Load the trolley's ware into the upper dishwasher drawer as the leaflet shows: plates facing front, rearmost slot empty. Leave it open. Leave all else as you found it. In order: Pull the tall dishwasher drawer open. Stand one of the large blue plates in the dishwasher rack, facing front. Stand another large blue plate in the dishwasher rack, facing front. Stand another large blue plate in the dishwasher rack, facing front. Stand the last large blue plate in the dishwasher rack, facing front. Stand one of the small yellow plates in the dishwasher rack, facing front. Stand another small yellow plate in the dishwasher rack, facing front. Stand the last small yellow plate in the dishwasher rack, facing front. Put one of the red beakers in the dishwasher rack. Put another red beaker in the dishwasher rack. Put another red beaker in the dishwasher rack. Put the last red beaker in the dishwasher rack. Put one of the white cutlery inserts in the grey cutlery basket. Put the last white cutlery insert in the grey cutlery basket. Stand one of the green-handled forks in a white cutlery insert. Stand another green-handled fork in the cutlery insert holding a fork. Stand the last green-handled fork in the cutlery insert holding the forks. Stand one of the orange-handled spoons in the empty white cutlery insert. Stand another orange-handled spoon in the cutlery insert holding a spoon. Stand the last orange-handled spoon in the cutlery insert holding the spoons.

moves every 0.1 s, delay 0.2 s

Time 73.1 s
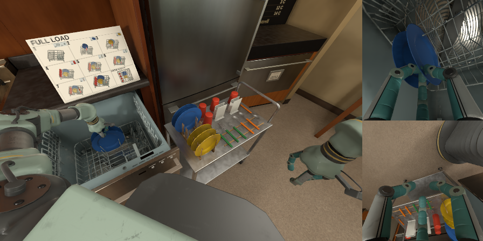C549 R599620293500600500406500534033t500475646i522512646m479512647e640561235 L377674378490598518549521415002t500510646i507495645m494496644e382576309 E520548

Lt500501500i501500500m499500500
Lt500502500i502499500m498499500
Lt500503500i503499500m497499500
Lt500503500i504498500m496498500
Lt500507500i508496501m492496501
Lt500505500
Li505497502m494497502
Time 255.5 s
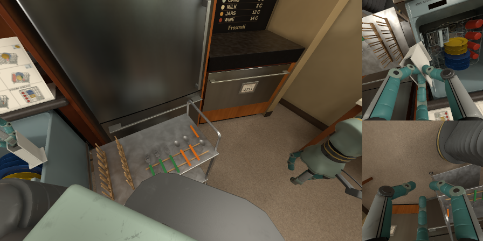C549 R599620293500600500406500534033t500475646i522512646m479512647e640561236 L352598310498600499426498433002t500507646i507493644m492493644e359558244 E520548

L445510469500511500500e502514493
L446514470500510500500
L449520471500509501500
L459532477500507501500
L471545483500505501500i493510494
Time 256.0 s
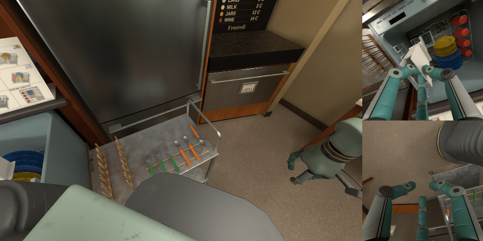C548 R599619294500600500406500534033t500475646i522512646m479512647e640561236 L327603297498600498415498447002t500507646i507493644m492493644e360562238 E520548

L485556491500503501500e510546507
L494558496e512547508
L500551499e511540507
L501538500e509528505
L501522499
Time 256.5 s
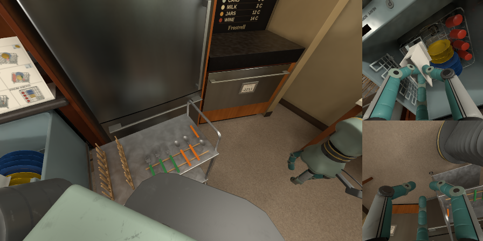C548 R599619294500600500406500534033t500475646i522512646m479512647e640561236 L315623290498600498412497453002t500507646i507493644m492493644e363579241 E520548

L500509499
hold
hold
L501498499
hold
